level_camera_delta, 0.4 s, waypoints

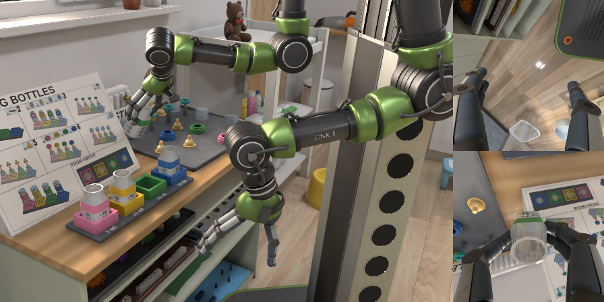R -226 439 1178, -46 89 1, -47 -23 -85, 44, tips 0 -30 145, 12 31 146, -12 31 146. L 50 545 711, -30 95 -5, 94 30 16, 126, tips 0 75 145, 12 -74 147, -12 -74 147. Base. Camera 592, 2 41 91, 100 -5 0

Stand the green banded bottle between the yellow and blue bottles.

R515501467513463501485t500515496i500487497m500487497 L500500500 B500500500
